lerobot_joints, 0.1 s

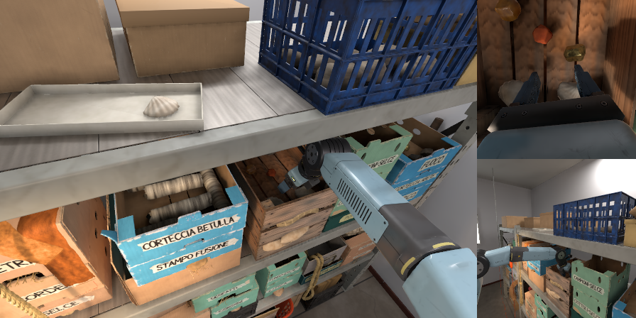R joints -19 10 14 88 2 57 154, 720 357 1269, 32 30 -90, 82 -56 11, 68. Camera 143 339 1836, 71 25 -66, 37 -93 4
{"j1.pos": -18.7, "j2.pos": 9.6, "j3.pos": 14.4, "j4.pos": 87.9, "j5.pos": 2.4, "j6.pos": 57.1, "j7.pos": 154.3, "grip.pos": 73}

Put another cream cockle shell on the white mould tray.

{"j1.pos": -20.4, "j2.pos": 12.2, "j3.pos": 12.0, "j4.pos": 83.9, "j5.pos": 1.2, "j6.pos": 66.3, "j7.pos": 145.1, "grip.pos": 73}
